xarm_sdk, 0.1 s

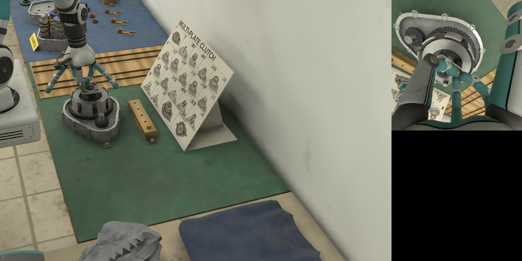R 352 274 922, 5 -6 -100, 28 96 -4, 7, tips 0 -10 132, 109 -35 133, 8 10 132, -7 9 133, -108 -35 132. Base. Camera 62 -1268 1859, 34 74 -58, 92 -38 6
arm.set_servo_cartesian([352.2, 273.9, 922.3, -177.6, 3.7, 163.7])
arm.set_gripper_position(38)
arm.move_thumb(0.0, -10.5, 131.8)
arm.move_index(108.6, -35.3, 132.8)
arm.move_middle(7.6, 9.8, 132.2)
arm.move_ring(-7.3, 9.1, 132.5)
arm.move_little(-108.5, -35.2, 132.5)
base.move(0.0, 0.0, 0.0)

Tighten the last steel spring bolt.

arm.set_servo_cartesian([353.4, 276.7, 921.6, -177.9, 3.7, 162.7])
arm.set_gripper_position(0)
arm.move_thumb(0.0, 5.4, 116.2)
arm.move_index(102.8, -33.4, 137.6)
arm.move_middle(-3.3, -4.9, 117.5)
arm.move_ring(3.2, -3.8, 118.6)
arm.move_little(-102.6, -33.3, 137.4)
base.move(-0.1, 0.1, 0.0)
